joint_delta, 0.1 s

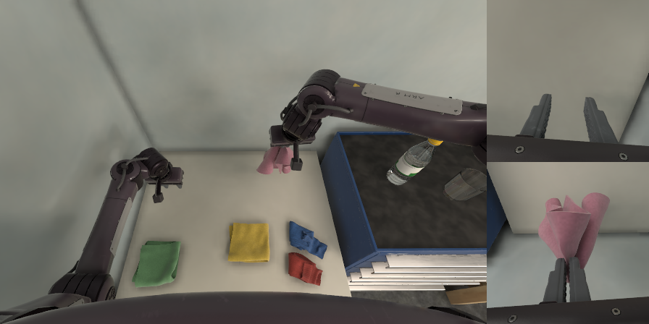R joints 85 35 -97 96 -66 -28 142, 579 -127 1106, 44 -1 -90, -7 100 -4, 4. L joints 13 13 -2 75 -42 -71 42, 544 258 912, 21 0 -98, 1 100 1, 39. Torso joints 940. Base. Head 0 54. Camera 130 0 1641, 58 0 -82, 0 -100 0

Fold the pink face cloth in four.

R500500500500500500502498 B500500500
